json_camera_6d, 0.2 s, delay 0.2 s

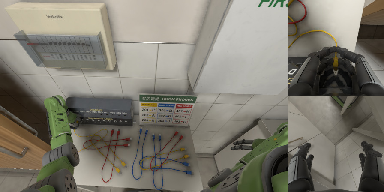R 535 303 629, 0 66 75, -72 -52 46, 126, tips 18 -74 147, 18 74 147, -18 74 147, -18 -74 147. L -464 201 843, 0 64 77, -100 -4 3, 0, tips 18 5 145, 18 -5 145, -18 -12 146, -18 12 146. Base. Camera 1653, 0 -66 -75
{"right": {"position": [0.535, 0.303, 0.629], "rotation": [-0.695, 0.540, -0.475, -0.719, -0.522, 0.458], "gripper": 0.126, "thumb": [0.018, -0.074, 0.147], "index": [0.018, 0.074, 0.147], "middle": [-0.018, 0.074, 0.147], "ring": [-0.018, -0.074, 0.147]}, "left": {"position": [-0.464, 0.201, 0.843], "rotation": [-0.046, 0.768, -0.639, -0.999, -0.036, 0.028], "gripper": 0.000, "thumb": [0.018, 0.005, 0.145], "index": [0.018, -0.005, 0.145], "middle": [-0.018, -0.012, 0.146], "ring": [-0.018, 0.012, 0.146]}, "base": [0.000, 0.000, 0.000]}

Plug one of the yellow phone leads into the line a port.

{"right": {"position": [0.535, 0.303, 0.629], "rotation": [-0.695, 0.539, -0.476, -0.719, -0.523, 0.457], "gripper": 0.126, "thumb": [0.018, -0.074, 0.147], "index": [0.018, 0.074, 0.147], "middle": [-0.018, 0.074, 0.147], "ring": [-0.018, -0.074, 0.147]}, "left": {"position": [-0.463, 0.202, 0.842], "rotation": [-0.047, 0.767, -0.639, -0.999, -0.037, 0.029], "gripper": 0.022, "thumb": [0.018, 0.020, 0.146], "index": [0.018, -0.019, 0.147], "middle": [-0.018, -0.021, 0.146], "ring": [-0.018, 0.020, 0.146]}, "base": [0.000, 0.000, 0.000]}
